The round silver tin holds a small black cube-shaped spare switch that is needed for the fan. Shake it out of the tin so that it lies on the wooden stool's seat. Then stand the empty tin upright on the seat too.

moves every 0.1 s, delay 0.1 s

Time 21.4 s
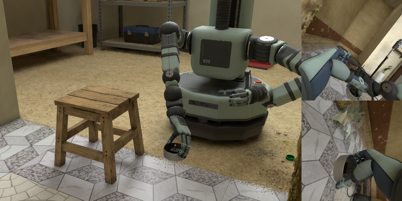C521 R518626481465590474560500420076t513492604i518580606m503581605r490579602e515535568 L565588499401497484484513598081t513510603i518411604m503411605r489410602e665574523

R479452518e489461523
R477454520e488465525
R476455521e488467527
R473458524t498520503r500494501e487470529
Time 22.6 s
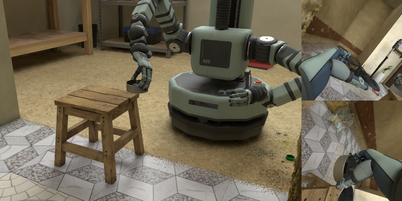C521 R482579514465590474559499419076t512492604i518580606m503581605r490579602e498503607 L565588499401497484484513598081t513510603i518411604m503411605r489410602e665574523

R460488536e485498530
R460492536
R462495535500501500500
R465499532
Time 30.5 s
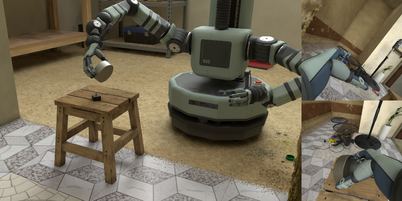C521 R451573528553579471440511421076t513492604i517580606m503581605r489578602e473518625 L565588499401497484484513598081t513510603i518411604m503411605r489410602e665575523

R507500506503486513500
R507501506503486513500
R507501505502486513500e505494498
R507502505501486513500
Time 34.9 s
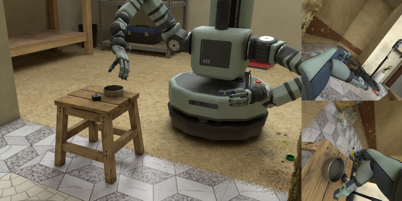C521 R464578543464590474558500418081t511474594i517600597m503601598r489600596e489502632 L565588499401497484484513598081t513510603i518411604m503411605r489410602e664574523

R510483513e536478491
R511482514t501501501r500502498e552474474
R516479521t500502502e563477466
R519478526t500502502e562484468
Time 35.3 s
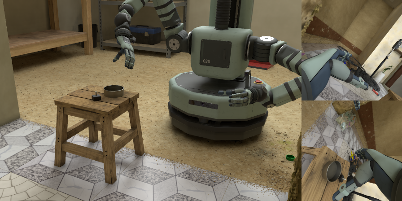C521 R469571550464590475558500418081t513473593i517603595m504604596r489604593e509492625 L565589499401497484484513598081t513510603i518411604m503411605r489410602e664575523

R515483519e541493478
hold
hold
hold
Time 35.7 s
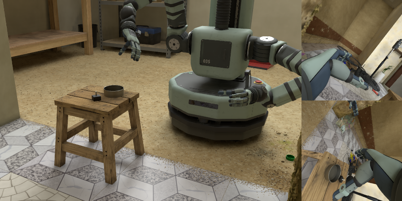C521 R473566555464590474557500418081t512475595i517603595m504604596r489605593e520491619 L565589499401497484484513598081t513510603i518411604m503411605r489410602e664575523

hold
hold
hold
hold
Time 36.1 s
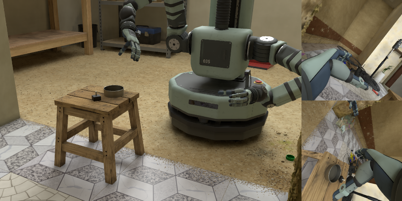C521 R473567555465590475558500418081t512475595i517603595m504604596r489605593e519491619 L565589499401497484484513598081t513510603i518411604m503411605r489410602e664574523

hold
hold
hold
hold
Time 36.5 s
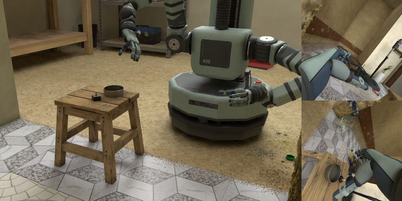C521 R473567554465590475558500418081t512475595i517603595m504604596r489605593e519491619 L565588499401497484484513598081t513510603i518411604m503411605r489410602e664574523

done
